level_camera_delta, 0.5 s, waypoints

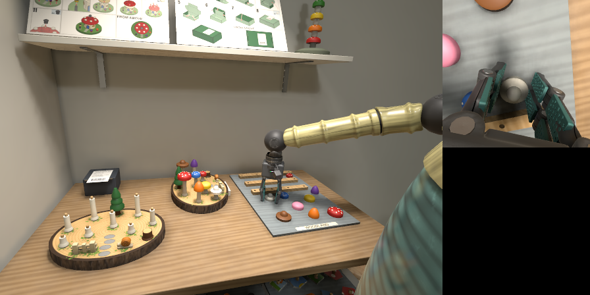R 214 450 836, 0 100 0, -96 0 29, 43. Base. Camera 480, 1 29 96, 100 -4 0

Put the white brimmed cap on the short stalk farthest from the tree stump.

R493465497500500500490 B500500500
